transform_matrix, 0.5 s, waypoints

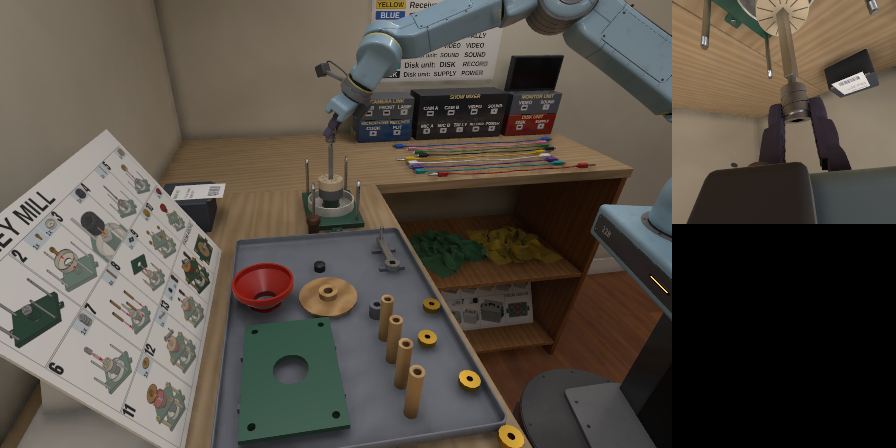R 792 -129 206, 50 -14 -85, 28 96 0, 22. Camera 710 713 451, 8 -86 -50, -100 -9 0
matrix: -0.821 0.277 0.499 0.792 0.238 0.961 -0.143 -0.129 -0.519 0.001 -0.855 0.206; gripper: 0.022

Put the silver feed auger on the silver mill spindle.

matrix: -0.821 0.277 0.499 0.792 0.237 0.961 -0.143 -0.128 -0.519 0.001 -0.855 0.190; gripper: 0.019
